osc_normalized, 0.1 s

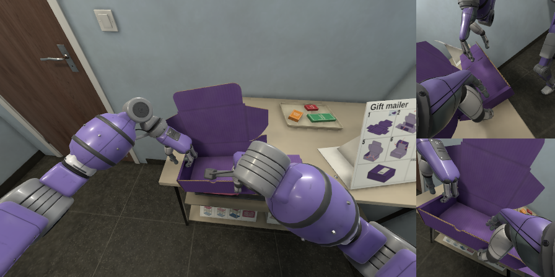R 393 -55 937, -7 1 -100, 99 -7 -7, 66, tips 14 23 123, 21 105 125, 2 103 129, -12 107 122. L 475 127 897, 0 -1 -100, 7 100 -1, 22, tips 15 -26 124, 21 -68 125, 3 -58 115, -10 -37 59. Base. Camera 149 7 1358, 70 6 -72, 9 -100 0

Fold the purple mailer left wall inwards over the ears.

[0.000, 0.000, 0.000, 0.000, 0.000, 0.000, -0.38, 0.000, 0.000, 0.000, 0.000, 0.000, 0.000, 0.000, 0.000, 0.000, 0.000, 0.000, 0.000, 0.000, -0.011, 0.008, 0.000, 0.000, 0.000, 0.50, 0.000, 0.000, 0.000, 0.000, -0.008, 0.004, 0.003, -0.019, 0.007, 0.000, 0.000, 0.000, 0.000, 0.000, 0.000]
